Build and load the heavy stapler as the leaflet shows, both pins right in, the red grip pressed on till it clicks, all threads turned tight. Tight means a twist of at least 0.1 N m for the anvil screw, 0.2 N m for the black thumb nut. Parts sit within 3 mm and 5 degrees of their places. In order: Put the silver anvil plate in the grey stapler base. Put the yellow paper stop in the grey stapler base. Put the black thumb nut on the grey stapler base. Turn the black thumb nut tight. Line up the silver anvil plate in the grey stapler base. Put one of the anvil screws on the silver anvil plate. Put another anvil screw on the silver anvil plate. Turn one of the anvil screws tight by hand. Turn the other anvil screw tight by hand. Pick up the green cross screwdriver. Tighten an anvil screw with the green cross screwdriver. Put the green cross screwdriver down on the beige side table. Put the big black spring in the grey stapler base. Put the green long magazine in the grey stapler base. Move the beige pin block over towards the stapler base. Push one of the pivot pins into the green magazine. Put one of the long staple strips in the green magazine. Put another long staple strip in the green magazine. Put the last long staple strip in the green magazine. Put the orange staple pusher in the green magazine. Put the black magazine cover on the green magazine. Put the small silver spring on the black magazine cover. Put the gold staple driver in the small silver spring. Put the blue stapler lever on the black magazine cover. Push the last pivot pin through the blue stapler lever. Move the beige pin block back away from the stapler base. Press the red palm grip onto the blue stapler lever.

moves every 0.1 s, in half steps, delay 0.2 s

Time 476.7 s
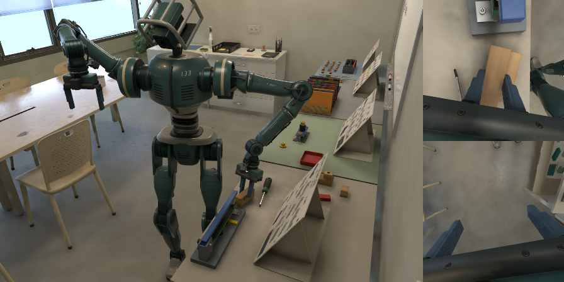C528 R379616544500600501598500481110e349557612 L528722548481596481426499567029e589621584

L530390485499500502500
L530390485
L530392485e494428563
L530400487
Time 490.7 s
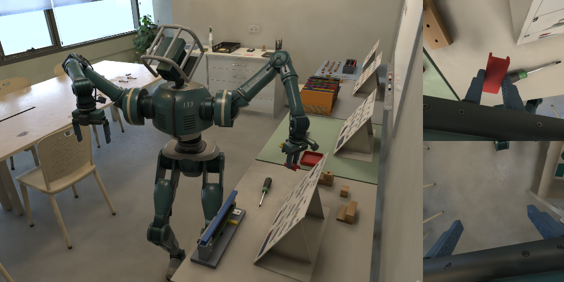C528 R379651544500600501598500481110e349591612 L578701567494599511415501447029e573597618

L393494442503550499500
L395496441503546499500
L409498445504540501500e534556414
L423500452504534501500e532568420
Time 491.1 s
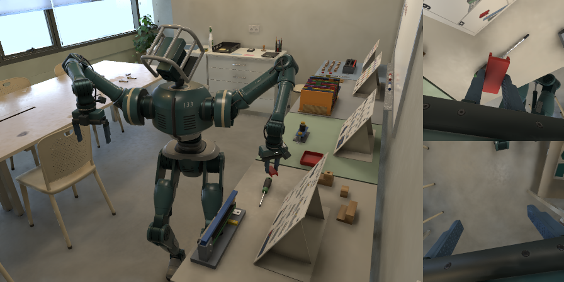C528 R379651544500600501598500481110e349591612 L554699554500599514402503481029e576599606

L431500454502530501500e518564418
L433498459502528501500e499544418
L437496461504526501500e482520419
L439498461504524501500e463492421
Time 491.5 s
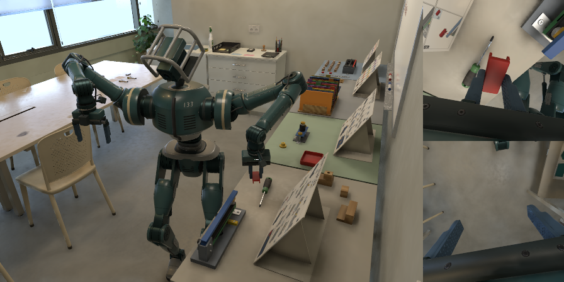C528 R380651544500600501598500481110e349591612 L538699545504599516400503504029e582612587

L430498456504528501500
L412496446506536502500
L419508451505534504500
L449528471503520503500
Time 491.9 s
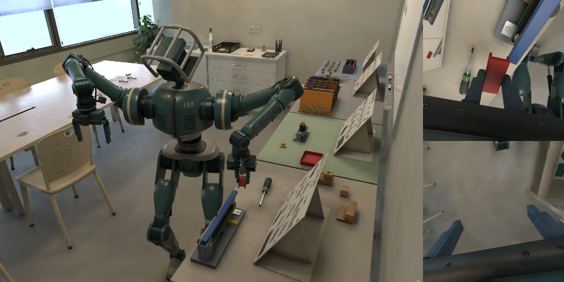C528 R380651544500600501598500481110e349591612 L522698535508598519404503528029e573611568

L479530487499508504500
L494514494
L499502497
hold
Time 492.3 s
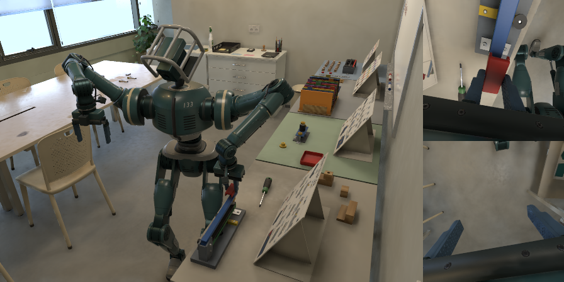C528 R380651544500600501598500481110e349591612 L512703529509598519409500541029e560609554

hold
L503502499
L503506497503502499500
L503508497
L503508497502500501500
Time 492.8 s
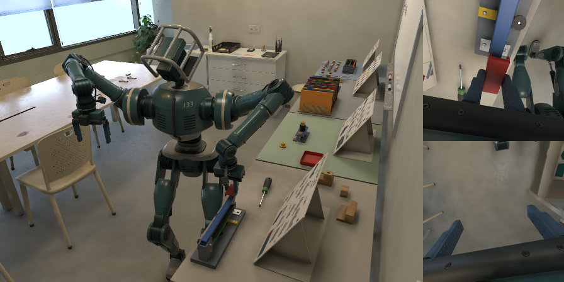C528 R379651544500600501598500481110e349591612 L512703529509598519409500541029e560609554

L503508497
L503510499
L501510498
L500510500
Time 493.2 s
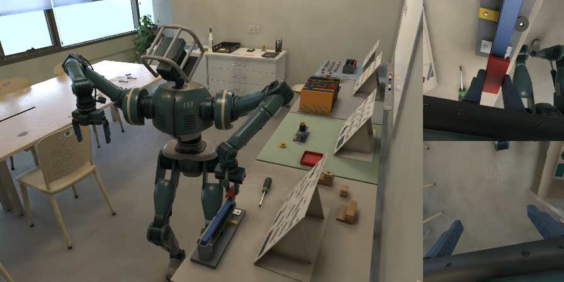C528 R379651544500600501598500481110e349591612 L513705528509598520409500541029e560610553

L500510500
L500512500
L500512500
L500510500
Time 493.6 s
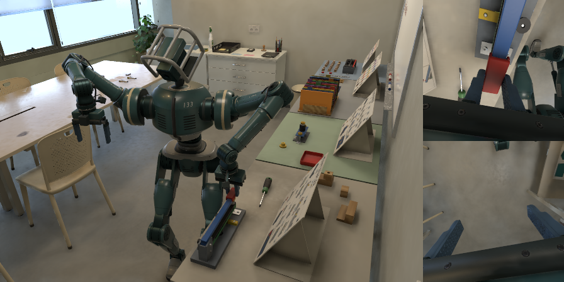C528 R379651544500600501598500481110e349591612 L513707528509598520409500541029e560611552

L500512500
L501516498
L501520498
L501524498
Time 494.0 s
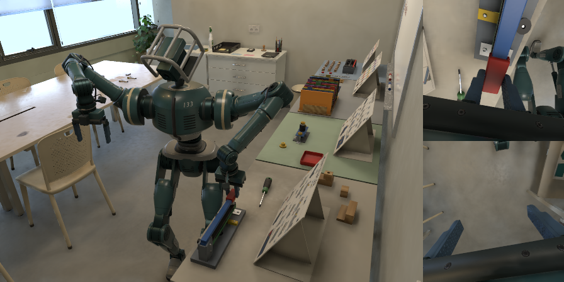C528 R379651544500600501598500481110e349591612 L513708528508598520409500541029e559611551

L501526498
L501502498
hold
hold
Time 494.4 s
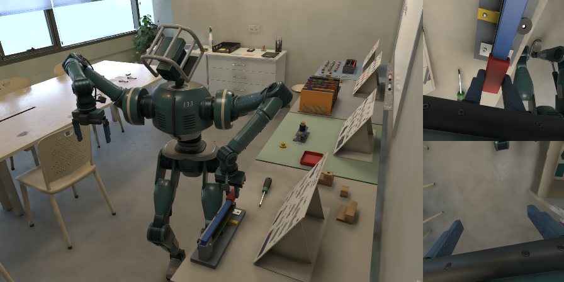C528 R379651545500600501598500481110e349591612 L513709528509597520409500541029e559611550

hold
hold
hold
L501498498
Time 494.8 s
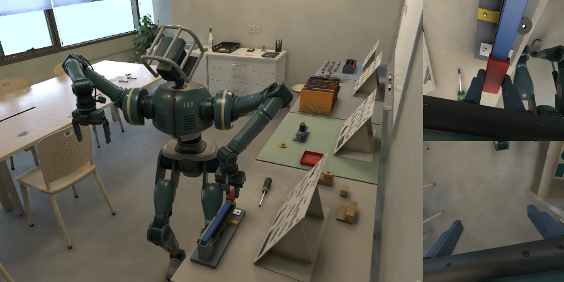C528 R379651544500600501598500481110e349591612 L513709528509597521409500541029e559611551

L501494498
L501494498
hold
hold
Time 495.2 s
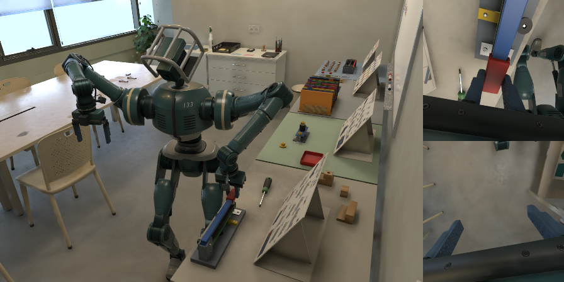C528 R379651544500600501598500481110e349591612 L514709528509597521409499542029e559611551

hold
L498498499497498501515
hold
hold
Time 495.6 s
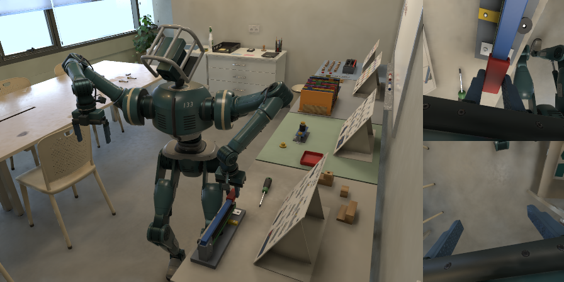C528 R379651544500600501598500481110e349591612 L514708528509597521409500542029e559611551

hold
hold
hold
L501474496500496500500
L501444490498488499500
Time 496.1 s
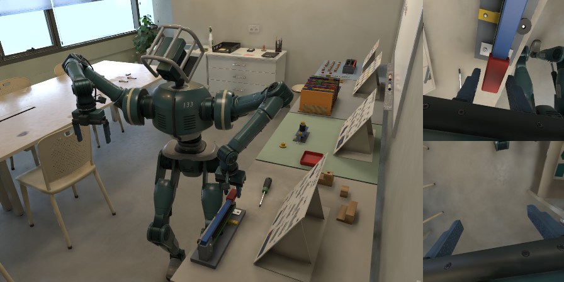C528 R379651544500600501598500481110e349591612 L513708528509598520409499541044e559611551

L499430477494462500500
L497430465494436500500
L498440455494424500500
L497452451496422501500
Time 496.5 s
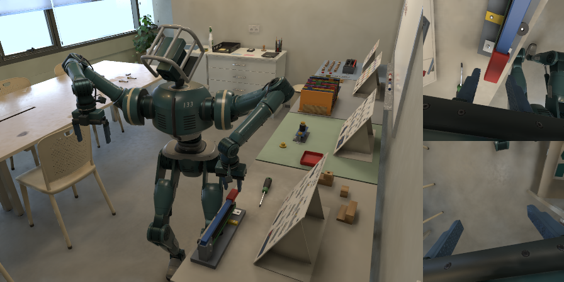C528 R379651544500600501598500481110e349591612 L513698526506598519404500528044e561607556

L498472453497422501500e497494501
L500492456499422502500
L498508460501422503500
L496512461503424503500
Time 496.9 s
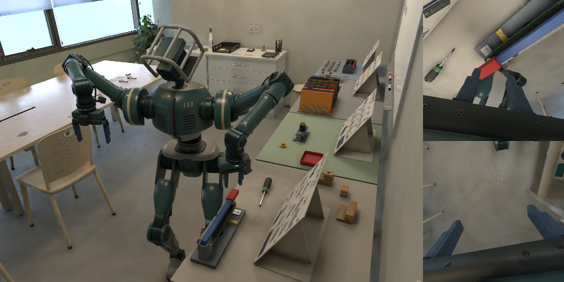C528 R379651544500600501598500481110e349591612 L513687515494598516405499469044e561603559

L496514467505438504500
L500514475503456503500
L500508487502476501500
L499502496
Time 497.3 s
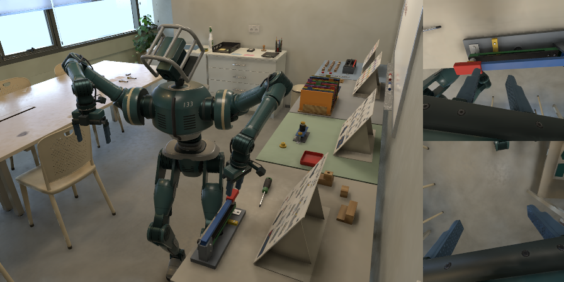C528 R379651544500600501598500481110e349591612 L513689507483598513435499424044e559603557

hold
hold
hold
hold
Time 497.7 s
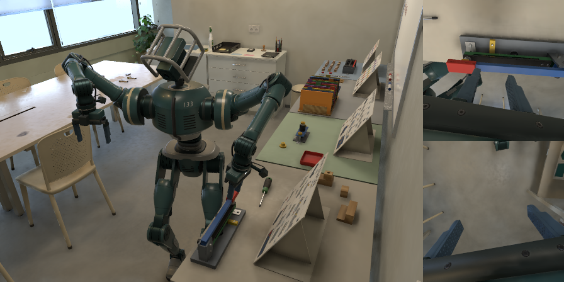C528 R379651544500600501598500481110e349591612 L513690505482598512444500417044e558604556

hold
hold
hold
hold
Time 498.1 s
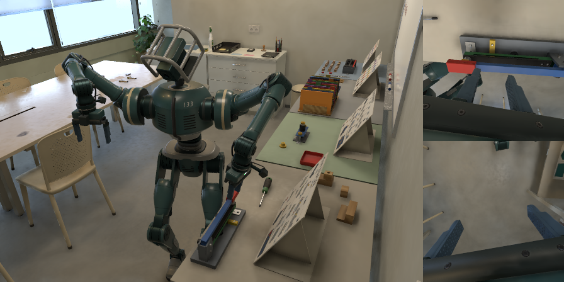C528 R379651544500600501598500481110e349591612 L513690505482598512444500417044e558604556

hold
hold
hold
hold
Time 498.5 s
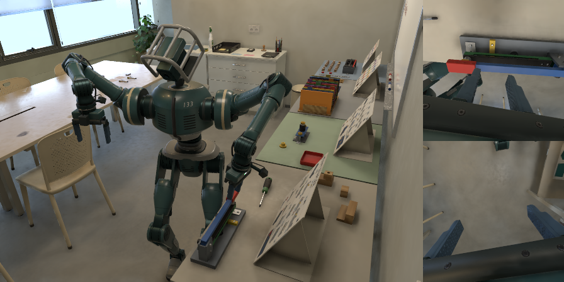C528 R379651544500600501598500481110e349591612 L513690505482598512444500417044e558604556

done
